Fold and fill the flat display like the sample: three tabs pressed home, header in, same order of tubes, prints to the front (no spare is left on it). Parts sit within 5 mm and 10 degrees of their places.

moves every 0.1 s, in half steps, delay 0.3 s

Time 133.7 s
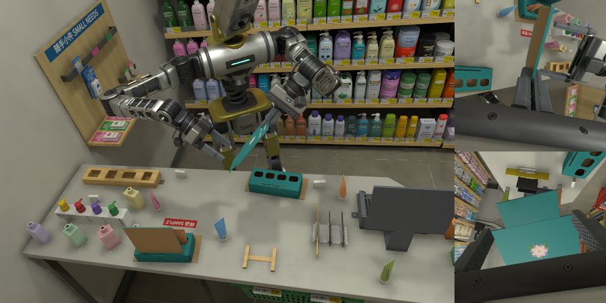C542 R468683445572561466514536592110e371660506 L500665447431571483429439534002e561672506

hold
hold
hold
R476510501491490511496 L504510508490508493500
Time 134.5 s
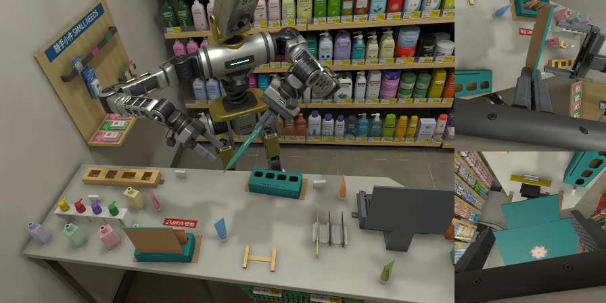C542 R462685445569564466504543590106e368661509 L500667449434573482428446544002e563674506

R378550503458446549500 L521552538457542464500
R378552503461444548496 L521550538460542463500
R380552504465442549500 L521548538463542461500
R380550504468440548496 L521550538465544460500
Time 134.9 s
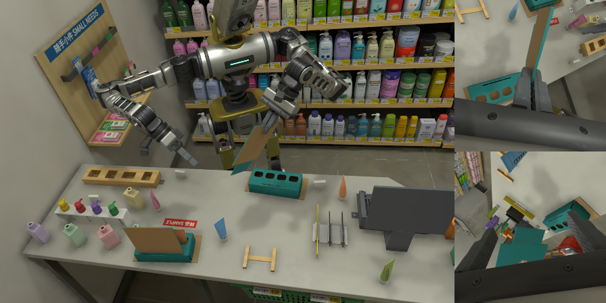C542 R437696446557575466457562566098e362663521 L504678456447580473437483576002e571680511

R378550503469438549500 L521550538467546459500
R377550504472436549496 L521548538470546458500
R381548505476436547500 L521548538472546455500
R404540503483446537496 L521548538475546455500e521506519
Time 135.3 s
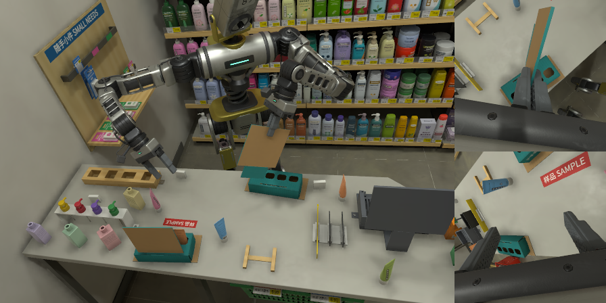C542 R410707447542585469416550522090e358662530 L508688465461586465466522592002e578683516

R432528501488462526500 L522546536478544457500
R464514500493480514496 L517538528484536463500
L512528522489526473500
R500502500499500502496 L507514512494514487500
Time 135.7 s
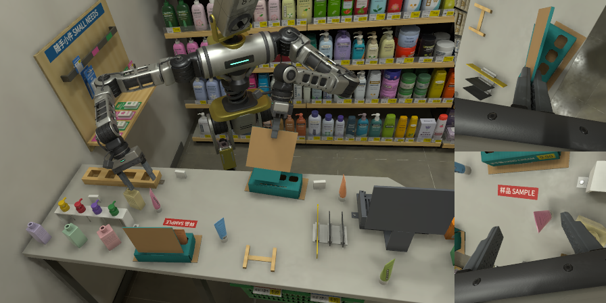C542 R389715448530591471405526481082e357662534 L513699473478588458509545589002e584684521

hold
R502500501500500500496
L498498499500500500500
R500498500500500500496
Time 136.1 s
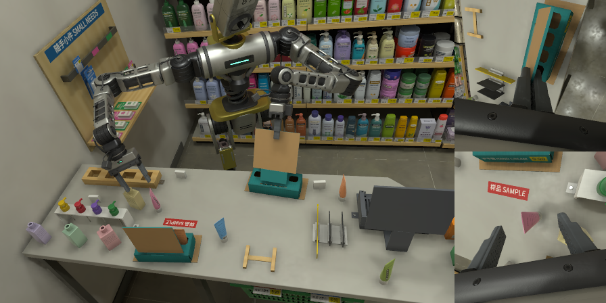C542 R388716448529591470405523478074e357662535 L514703476483588456526547584002e585684522

L500500500
R501500498500500500496
hold
R500500500500500500496
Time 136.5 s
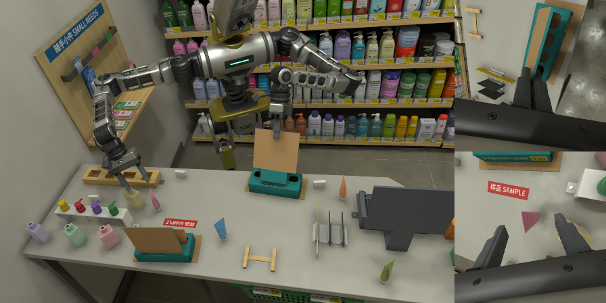C542 R388716448529591470405523478066e357662535 L514702476483588456526547584002e585684522

hold
R500500500500500500496
hold
R500500500500500500496
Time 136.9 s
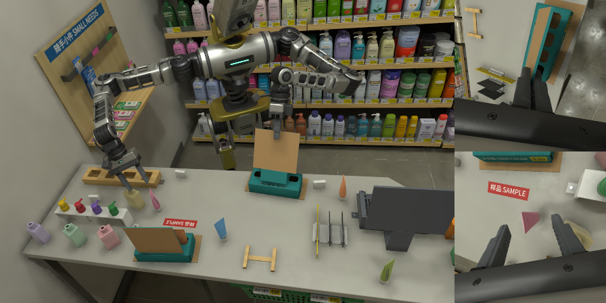C542 R388716448529591470405523478058e357662535 L514702476483588456526547584002e585684522

hold
R500500500500500500496
hold
R500500500500500500496
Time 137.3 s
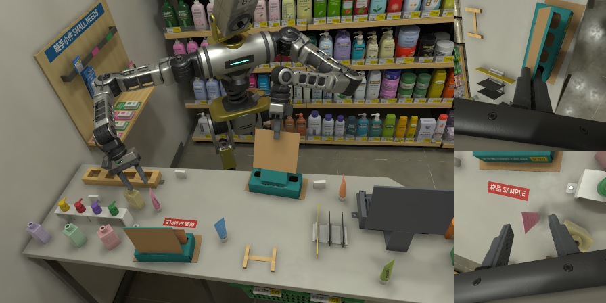C542 R388716448529591470405523478050e357662535 L514703476483588456526547584002e585684522

hold
R500500500500500500496
hold
R500500500500500500496
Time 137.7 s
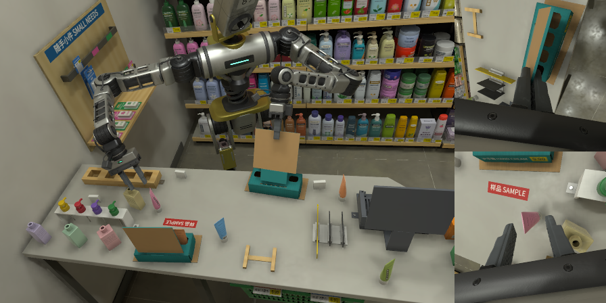C542 R388716448529591470405523478042e357662535 L514703476483588456526547584002e585684522

L496498488507500497500
L492496476516500494500
L490494472521502494500
L490494472519502493500e474472471
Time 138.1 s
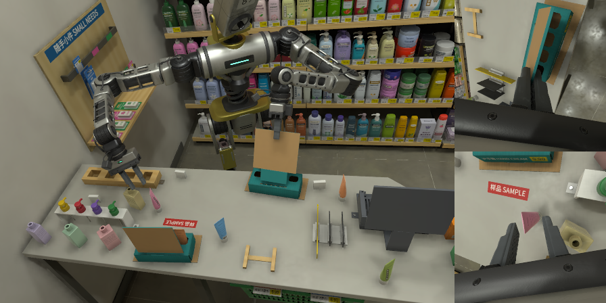C542 R388716448529591470405523478034e357662535 L514702475484589458527545585002e584683521

L493498478513502494500e483470479
L496502488507500497500e491480489
L499504494503500499500e501490498
L501506496
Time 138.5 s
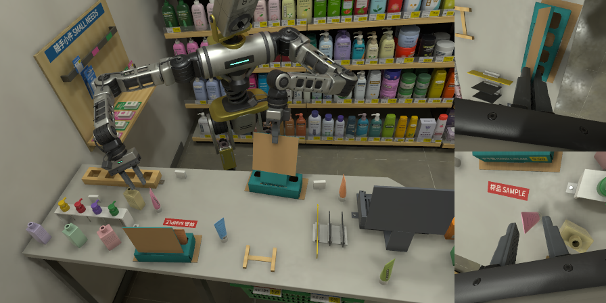C542 R388716448529591470405523478034e357662535 L512702469488595470529532590002e578678515

L499506497
L499508497
hold
hold
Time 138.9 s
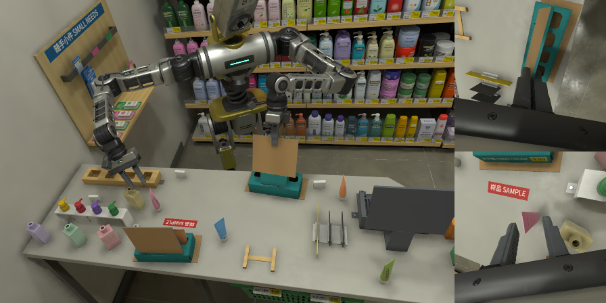C542 R388716448529591470405523478034e357662535 L512703468488595472529530591002e578677514

hold
hold
hold
L502498501
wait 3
L494496484511500498500
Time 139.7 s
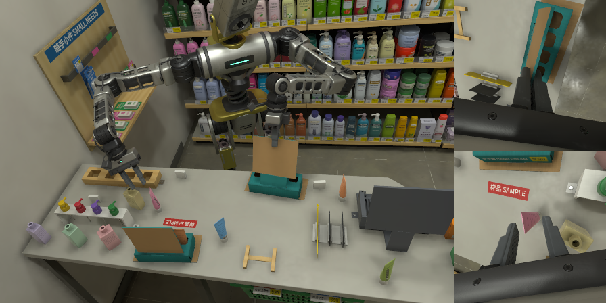C542 R388716448529591470405523478034e357662535 L512703468488595472529531591002e578677515

L489494469523500494500e456470468
L485494461528500490500e443452462
Re500504500 L483496460528500487500e438444466
L484500463525500488500e436450469
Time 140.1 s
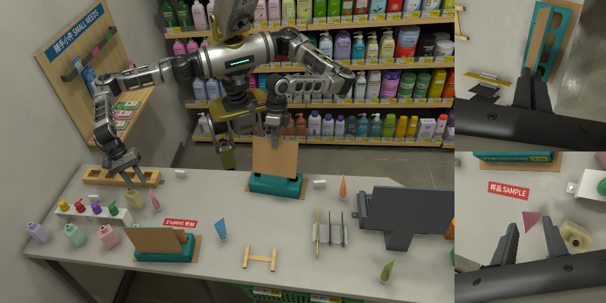C542 R388716448529591470405523478034e357662535 L511702465490598480530522593002e574674511

L487504469520500492500e442466476
L492502483511498495500e463484487
L499502494
hold
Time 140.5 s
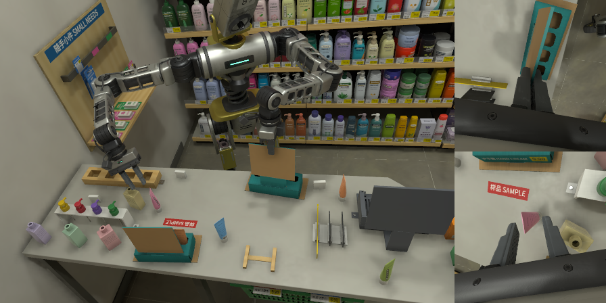C542 R388716448529591470405523478034e357662535 L508702457499600499531501595002e560664505

hold
L500516500
L500532500
L500538500
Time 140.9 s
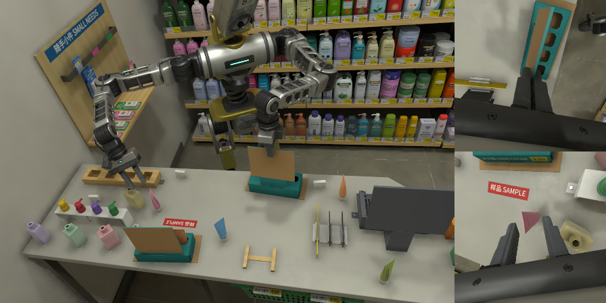C542 R388716448529591470405523478034e357662535 L507703456500600500530500595002e559663504

L500534500
L499528502
L500520500
L500510500
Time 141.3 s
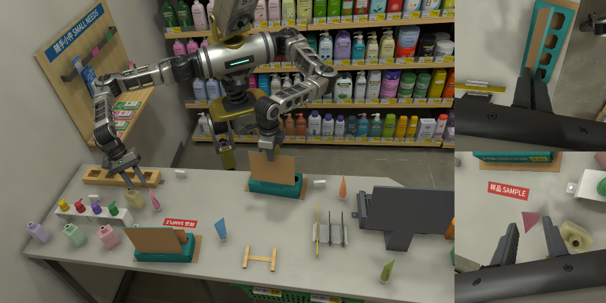C542 R388716448529591470405523478034e357662535 L507710456500600500530500595002e559667505

L500504500
hold
hold
L500504500501502498522
hold
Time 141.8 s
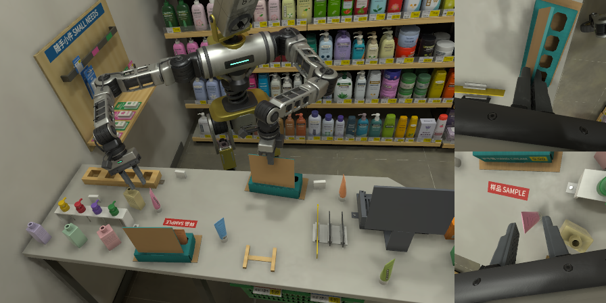C542 R388716448529591470405523478034e357662535 L507712456500600500530500595002e560668505

L500504500500500500500
L500500500
L500490500
L500474500
L507458497500494500500
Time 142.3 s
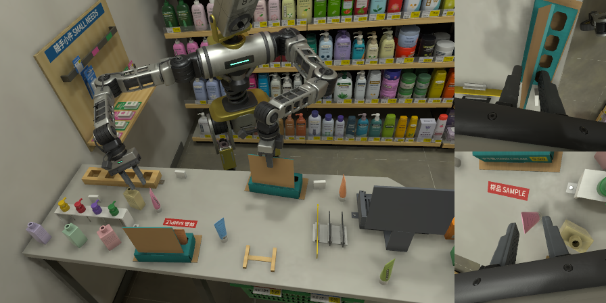C542 R388716448529591470405523478034e357662535 L507713456500600500531500595024e559669505

L519446496500486500500e511462502
Re501502498 L542444492501470503500e526456508
L568456485502452504500
L591470479504436505509
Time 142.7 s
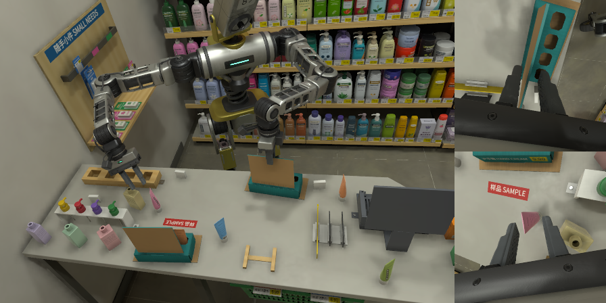C542 R388716448529591470405523478034e357662535 L508706456500600500528500596024e560664505

L603474475503424507500
L609490477504418505500
L607508477505418503500
L602530477507420504500
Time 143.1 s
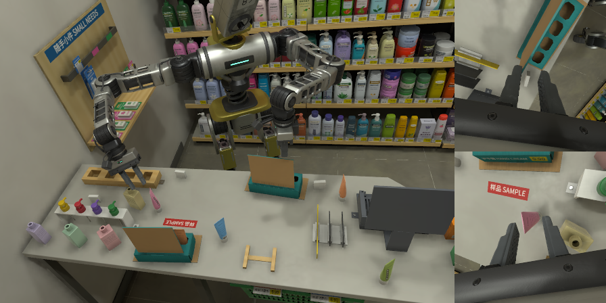C542 R388716448529591470405523478034e357663535 L524697452496600501489498599033e570659508

L599550477507420504500
L598562479508418506500
L595566479509418504500
L584556482508428503500
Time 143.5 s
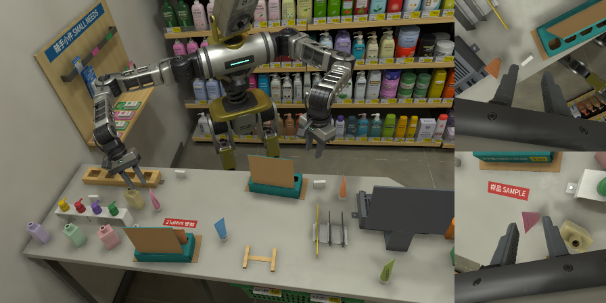C542 R388716448529591470405523478034e357663535 L547700447491600502433493574033e577662512

L563544484506444502500
L540526491504466501500
L515512496502486501500
hold
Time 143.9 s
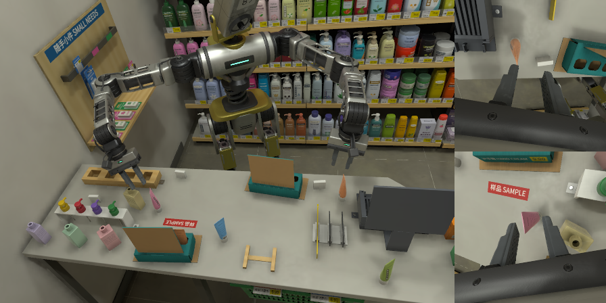C542 R388716448529591470405523478034e357663535 L566713443487599502404487526033e578666513

hold
L500498500
hold
R502502501501500503497 L500502500499500497497
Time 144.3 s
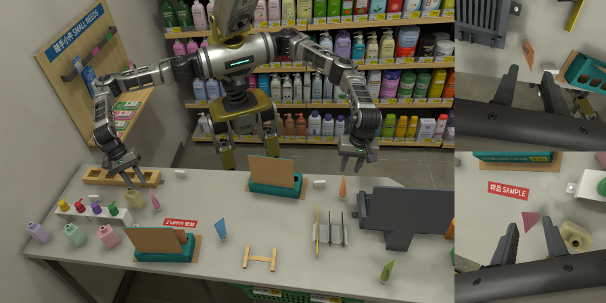C542 R388716448529591470405523478034e357663535 L570716442486599502402486515033e578667513

R509510501499502509496 L494512501500494493496
R518520502497504515500 L492524502499490487500
R525532502496504524497 L492536502498486484500
R527540503495504526500 L490544501498484484500
R522546503496504521497 L492546502499488487500
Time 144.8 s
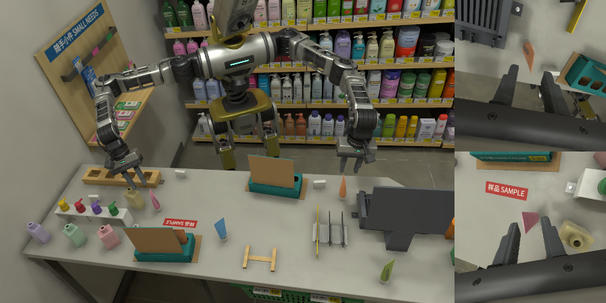C542 R390718448523592469404517479030e357663534 L569718442491600501401491511033e578668513

R515546503498504513500 L494542501500494493497
R506536502500502507497 L497532501
R502526501 L500522500500500500497
R500514500500500500497 L500512500
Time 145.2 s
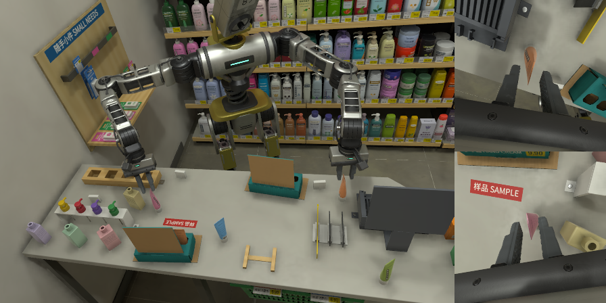C542 R394727449507594467402501482024e358663530 L567728442500600500400500503026e578672514

L500504500500500500497
hold
R500498500500500500497 L500500500500500500497
hold
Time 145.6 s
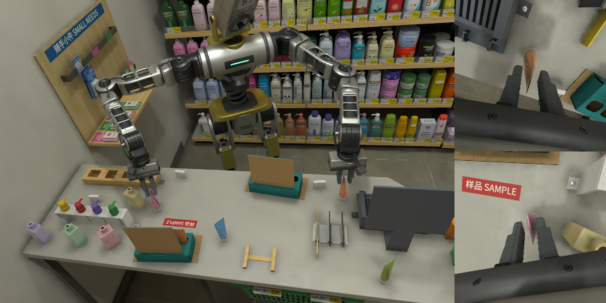C542 R395731449506594467402500482018e359664529 L567731442500600500400500502020e578673514

R500500500500500500497 L500500500500500500497
hold
R500500500500500500497 L500500500500500500497
hold
